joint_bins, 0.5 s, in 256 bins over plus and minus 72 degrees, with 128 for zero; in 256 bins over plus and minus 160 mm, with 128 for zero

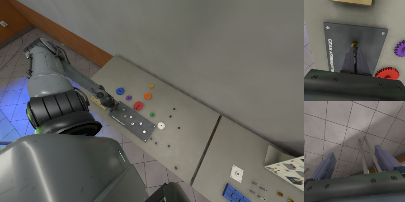R joints -37 91 -57 119 5 -28 88, 20 -440 95, 0 0 -100, 0 100 0, 94. L joints -27 84 -51 113 -13 -28 17, 88 440 66, 0 0 -100, 97 26 0, 9. Torso joints 621. Base. Head 54 69. Camera 193 45 928, 21 29 -93, 81 -59 0

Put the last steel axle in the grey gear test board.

128 128 128 128 128 128 128 255 129 124 128 124 127 129 126 0 128 128 128 128 128 128
